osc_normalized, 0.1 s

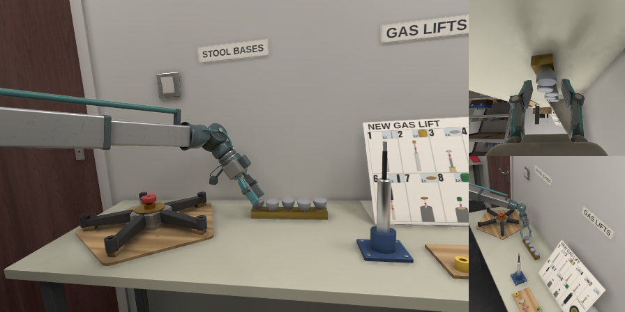R 280 -891 64, -36 -45 -82, 78 -62 0, 53. Base. Camera -498 -563 343, 93 -32 -17, -33 -94 -7

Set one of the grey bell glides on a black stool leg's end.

[-0.001, -0.004, -0.006, 0.000, 0.000, 0.000, -0.11, 0.000, 0.000, 0.000]
